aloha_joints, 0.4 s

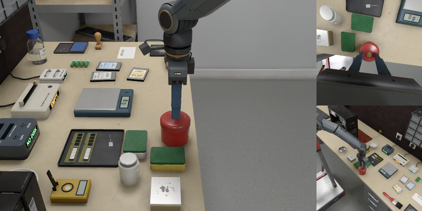R joints -42 34 95 0 50 -48, 518 417 109, 1 0 -100, 100 0 1, 45. Torso joints 592. Camera -253 445 639, 83 2 -56, 2 -100 -1
[-0.734, 0.597, 1.659, -0.005, 0.877, -0.836, 0.35, 0.592]

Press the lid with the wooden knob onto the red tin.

[-0.734, 0.519, 1.611, -0.001, 1.004, -0.839, 0.35, 0.592]
